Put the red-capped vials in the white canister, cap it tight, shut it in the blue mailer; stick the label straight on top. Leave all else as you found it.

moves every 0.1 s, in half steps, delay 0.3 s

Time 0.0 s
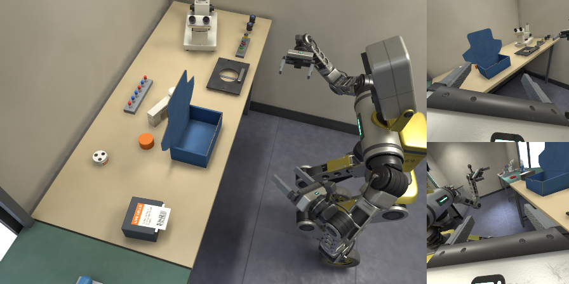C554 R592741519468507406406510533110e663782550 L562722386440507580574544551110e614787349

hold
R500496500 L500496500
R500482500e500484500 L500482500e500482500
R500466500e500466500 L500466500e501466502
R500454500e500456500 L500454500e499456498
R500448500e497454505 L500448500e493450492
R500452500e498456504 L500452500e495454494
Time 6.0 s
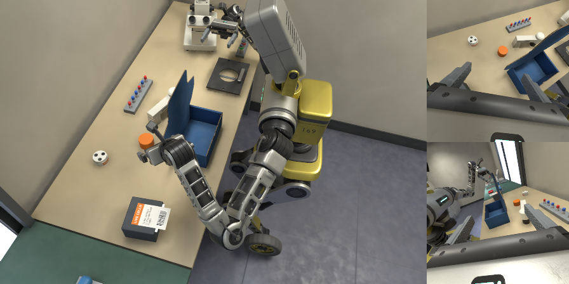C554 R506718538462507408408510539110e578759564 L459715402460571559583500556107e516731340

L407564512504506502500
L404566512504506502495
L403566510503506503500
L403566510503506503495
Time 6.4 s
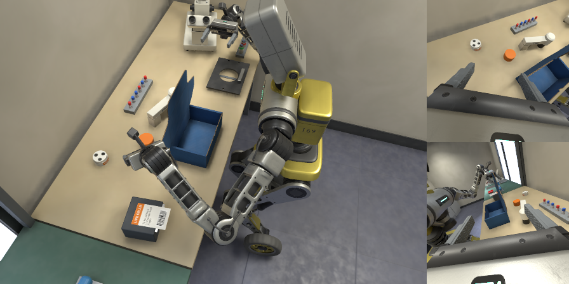C554 R506718538462507408409510539110e578759564 L441728405463569562586499552097e510737346

L406568513501506502500e455512558
L409570518501506502500e454508563
L416574525503506503500
L426576530503504503500
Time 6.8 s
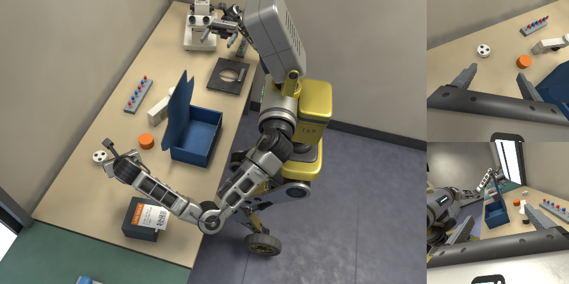C554 R506718538462507408409510539110e578759564 L420743408466567565588499547087e500740358

L444568533501504502500
L464554531500504503497
L482530519
L494510505
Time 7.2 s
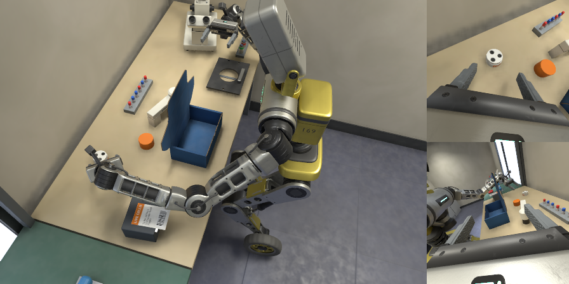C554 R506718538462507408409510539110e578759564 L405759415468566568590499543087e492740371

hold
hold
L500500500
hold
hold
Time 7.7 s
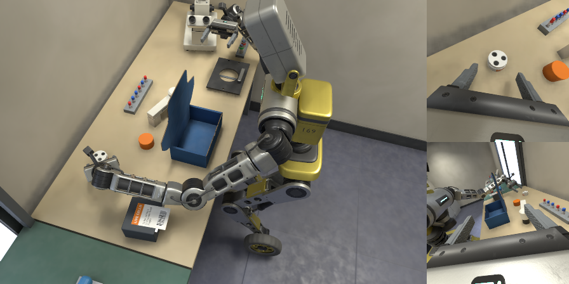C554 R506718538462507408408510539110e578759564 L402762417468566568591500542084e491740374

L489518518
L478534535
L477538541
L481534535
L482534534
L485530532
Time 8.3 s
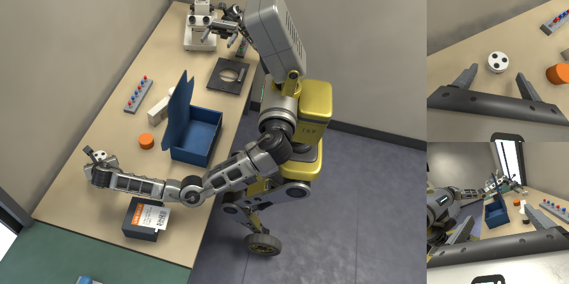C554 R506718538462507408408510539110e578759564 L399767422468566568591500542084e488739380

L492518518
L497506505
hold
hold
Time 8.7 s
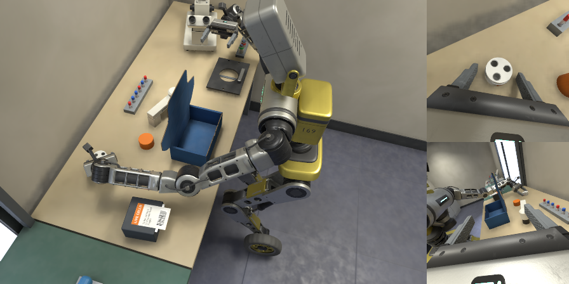C554 R506718538462507408408510539110e578759564 L396774429468566568591500542084e486737387

L500500500500500500467
hold
hold
hold
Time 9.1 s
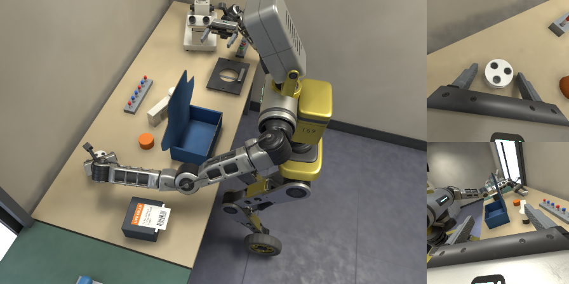C554 R506718538462507408408510539110e578759564 L396774430468566568591500542079e485737387

hold
L500498500500500500494
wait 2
L500500500
R497498497502502499500 L501496502
R479492479510508496500 L503468503
R456486459523516493500 L508438506
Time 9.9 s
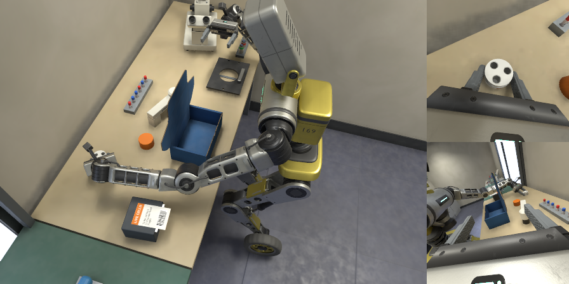C554 R506718538462507408408510539110e578759564 L396774430468566568591500542055e485737387

R433482447534526487500 L521408519502498499500
R414480447537530484500 L535396531e509506477
R414486468532528485500 L538408531e507504486
R421494492526524488500 L533426529500500500500
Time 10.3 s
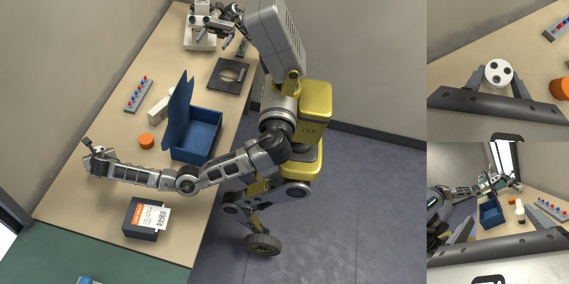C554 R497716531452523415414509551110e575751570 L398762432468566568590500543055e486737383

R426496503524522487500e442436519 L532434528
R422496507522522486500e411472495 L535434528
R415496505522524483500e388486478 L540432531500500500500
R410496504524524482500e383476469 L544428536500498500500
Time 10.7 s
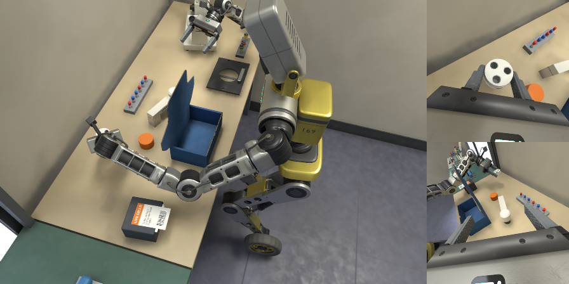C554 R479714527443546432425505566110e566733579 L406744438467566568590500544055e487737380

R415494503524524482500 L554420541
R421494500521522482500 L565408547
R446494499515516487500 L573404550502500499500
L577406552502498499500
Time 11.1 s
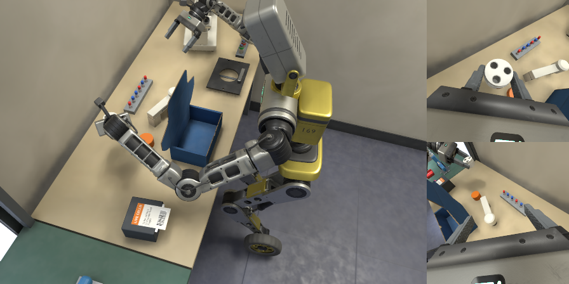C554 R461713528440564452438502579110e542728574 L416728445466566567589500545055e486734380

R497500503502502499500 L583412553
L587418551e484464533
L593426549500498500500e485466537
L599430549e486448523
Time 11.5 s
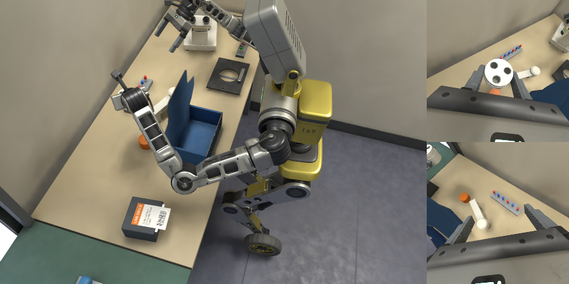C554 R454712528442571460444500583110e534723571 L433708456465566567589500546055e482726384

L607444547e490438506
L615458543502500499500e494440502
L621478538502498499500e497442497
L625496531e498454504
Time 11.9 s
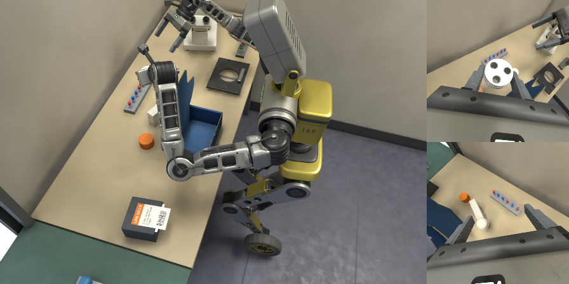C554 R454712528442571460444500583110e534724570 L455693467464566566588501547055e480716389

L626508526e501450504
L624512527500500497500e501444520
L610516547e500450558
L588520577
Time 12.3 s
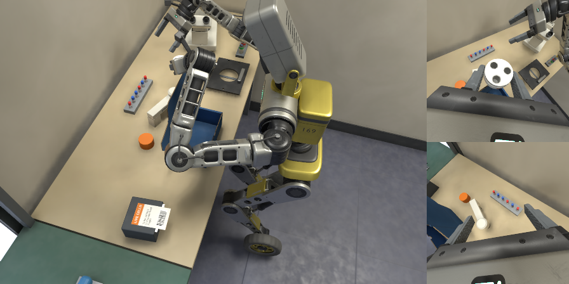C554 R454712528442571460444500583110e534723571 L479690473463565566588501548055e479707389

L561532601500500500500
L537542613500498500500
L519554616
L505562615
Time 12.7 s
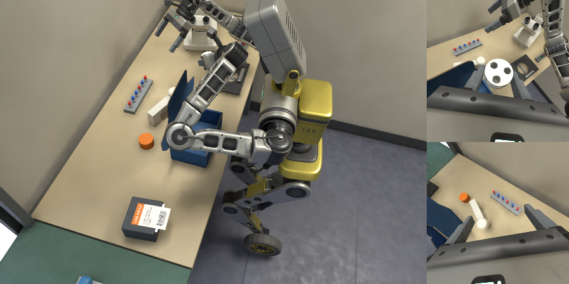C554 R454712528442571460444500583110e534723571 L502696488463566566587501549055e480695406

L494568612
L487574607
L480582599503500500500
L472588593
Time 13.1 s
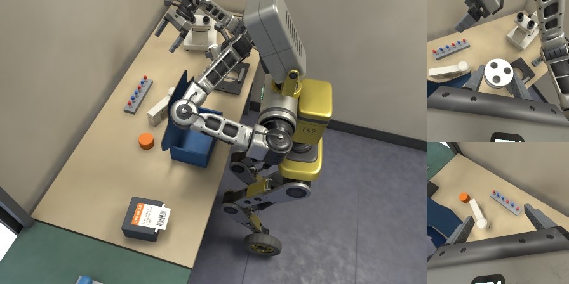C554 R454712528442571460444500583110e534723571 L505707510463566565587500550055e482696421

L464596584
L458602571500498500500
L451610553
L446616536
